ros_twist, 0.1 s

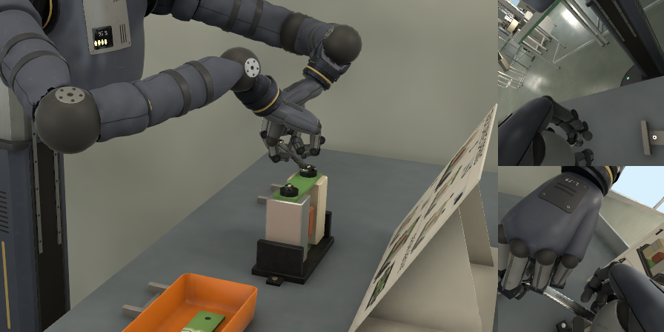R 506 42 137, -2 15 -99, 68 73 10, 10, tips 18 29 106, 18 64 108, 7 44 74, -10 40 66, -21 39 59. L 448 108 137, 9 -12 -99, 75 66 -1, 8, tips 15 -36 124, 24 -59 126, 6 -59 126, -10 -40 66, -22 -39 60. Base. Camera 1103 -1195 585, -46 83 -32, 87 50 3

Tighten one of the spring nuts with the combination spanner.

right_twist: {linear: {x: 0.000, y: 0.000, z: 0.000}, angular: {x: 0.00, y: 0.00, z: 0.00}}
right_gripper: {position: 0.010}
right_thumb: {thumb_x: 0.000, thumb_y: 0.000, thumb_z: 0.000}
right_index: {index_x: 0.000, index_y: 0.000, index_z: 0.000}
right_middle: {middle_x: 0.000, middle_y: 0.000, middle_z: 0.000}
right_ring: {ring_x: 0.000, ring_y: 0.000, ring_z: 0.000}
right_little: {little_x: 0.000, little_y: 0.000, little_z: 0.000}
left_twist: {linear: {x: 0.003, y: 0.005, z: 0.000}, angular: {x: 0.00, y: 0.00, z: 0.00}}
left_gripper: {position: 0.000}
left_thumb: {thumb_x: 0.000, thumb_y: 0.000, thumb_z: 0.000}
left_index: {index_x: 0.000, index_y: 0.000, index_z: 0.000}
left_middle: {middle_x: 0.000, middle_y: 0.000, middle_z: 0.000}
left_ring: {ring_x: 0.000, ring_y: 0.000, ring_z: 0.000}
left_little: {little_x: 0.000, little_y: 0.000, little_z: 0.000}
cmd_vel: {linear: {x: 0.000, y: 0.000}, angular: {z: 0.00}}
